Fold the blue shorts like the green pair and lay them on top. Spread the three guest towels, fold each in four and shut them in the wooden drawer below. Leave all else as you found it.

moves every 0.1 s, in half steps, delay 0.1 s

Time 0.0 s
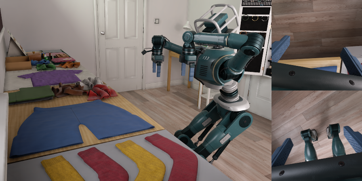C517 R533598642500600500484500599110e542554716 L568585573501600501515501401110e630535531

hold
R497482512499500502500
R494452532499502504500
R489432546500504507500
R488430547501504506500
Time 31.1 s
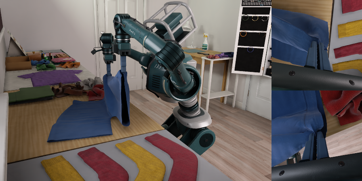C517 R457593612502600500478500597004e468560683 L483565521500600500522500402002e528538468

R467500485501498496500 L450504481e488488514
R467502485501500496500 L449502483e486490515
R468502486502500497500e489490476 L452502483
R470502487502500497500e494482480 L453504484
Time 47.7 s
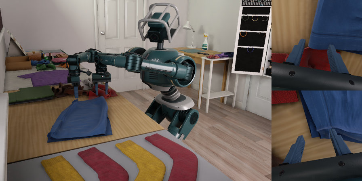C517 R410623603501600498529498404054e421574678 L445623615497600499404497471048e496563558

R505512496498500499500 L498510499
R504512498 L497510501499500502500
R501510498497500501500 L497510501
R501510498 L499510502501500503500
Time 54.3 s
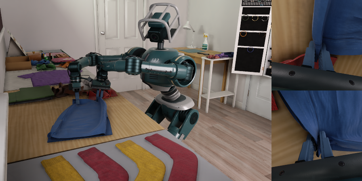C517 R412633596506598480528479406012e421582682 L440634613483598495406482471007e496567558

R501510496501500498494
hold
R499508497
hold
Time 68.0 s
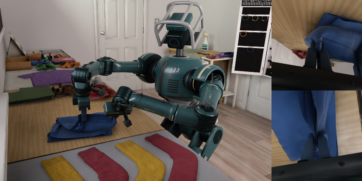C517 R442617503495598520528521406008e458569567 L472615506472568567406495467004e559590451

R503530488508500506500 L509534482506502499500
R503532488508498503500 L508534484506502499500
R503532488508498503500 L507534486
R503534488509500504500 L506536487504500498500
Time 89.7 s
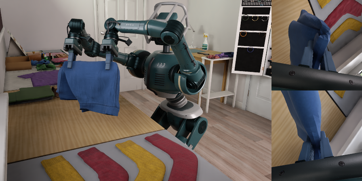C517 R423564534491587452484451415014e433555625 L466564525491587451479451416014e537521516

R506478516484520506500 L498480484485520505493
R506480516486520507500 L498482484485520505493
R506484516487520506500 L497484486485520505493
R508484517485522505500 L495484485486522507500
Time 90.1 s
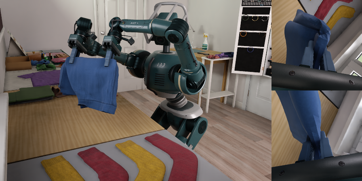C517 R425560538479580444474440424014e431555632 L466560522480581444468441426013e541520515

R507486514485522505500 L495486485487522506500
R508488513487520506500 L497488486485520505500
R507490512486520507500 L495490485487520506500
R507490512487522508500 L495492485488520507500
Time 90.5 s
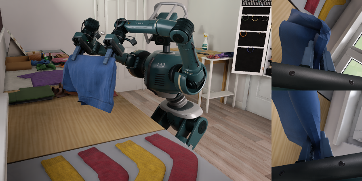C517 R426557541467573440465432436013e431554638 L465557519467573440460432439013e546520512

R508492510490522508500 L493494486487522508500
R508494510490522508500 L491494485489522509500
R507494512489524509500 L489494483490522508500
R509492511491524511500 L487496484490522508500
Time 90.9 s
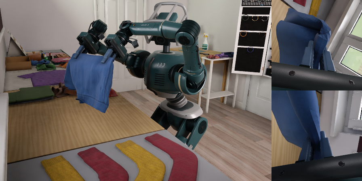C517 R428556543452565441460424449013e431553640 L463555515453565441456424452013e551521507

R511494509492522509500 L487496484490522508500
R509496508492522509500e508482496 L485496483492522509500
R509494508491522511500 L482496483491522511500
R509494508490520508500 L484496485489522509500
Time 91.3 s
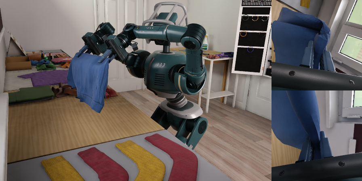C517 R430555545438557446458418461013e432550639 L460554512439558446454419465013e556524501

R507498504494514506500 L491498489494514506500
hold
hold
R499498502
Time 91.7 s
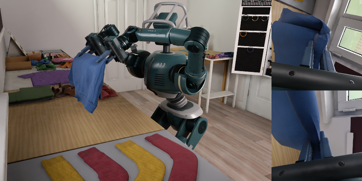C517 R431554546432553449458415468013e433547637 L458554510433554449454416472013e559527498

hold
hold
hold
hold
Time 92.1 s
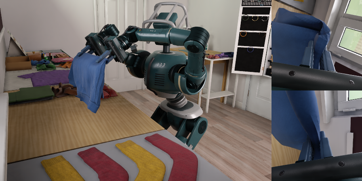C517 R431554546432553449458415468013e433547637 L458554510433554449454416472013e559527498

hold
hold
hold
hold
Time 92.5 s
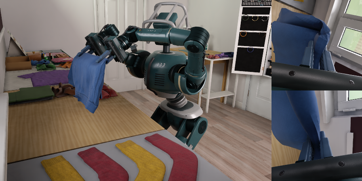C517 R431554546432553449458415468013e433547637 L458554510433554449454416472013e558527498

hold
hold
hold
hold
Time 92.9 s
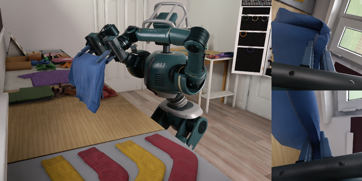C517 R431554546432553449458415468013e433547637 L458554510433554449454416472013e558527498

hold
hold
hold
hold
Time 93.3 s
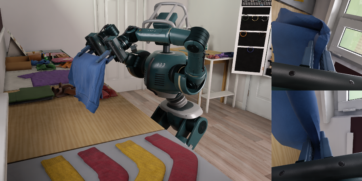C517 R431554546432553449458415468013e433547637 L458554510433554449454416472013e558527498

hold
hold
hold
hold
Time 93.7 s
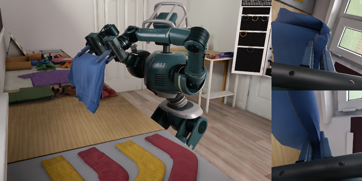C517 R431554546432553449458415468013e433547637 L458554510433554449454416472013e558527498

hold
hold
hold
hold
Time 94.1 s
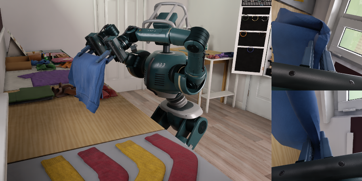C517 R431554546432553449458415468013e433547637 L458554510433554449454416472013e558527498

hold
hold
hold
hold
hold
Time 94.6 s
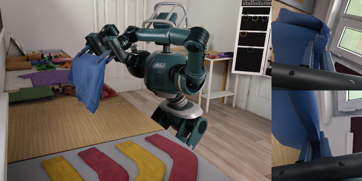C517 R431554546432553449458415468013e433547637 L458554510433554449454416472013e558527498

hold
hold
hold
hold
hold
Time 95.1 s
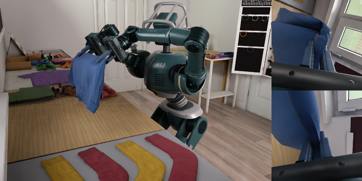C517 R431554546432553449458415468013e433547637 L458554510433554449454416472013e558527498

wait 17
B500498500
B500496499
B500495499
B500493499
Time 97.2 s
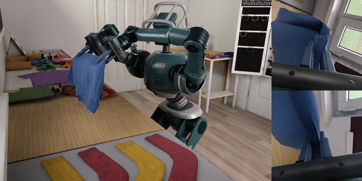C517 R431554546432553449458415468013e433547638 L457554511433554449454416472013e558527499

B499492498
B499491498
B500491498
B500490498
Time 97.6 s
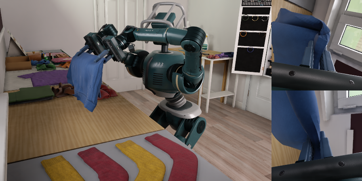C517 R429554550432553450457415468013e431547641 L455554514433554449454416472013e556527501

B500490498
B499490498
B499491498
B500492499
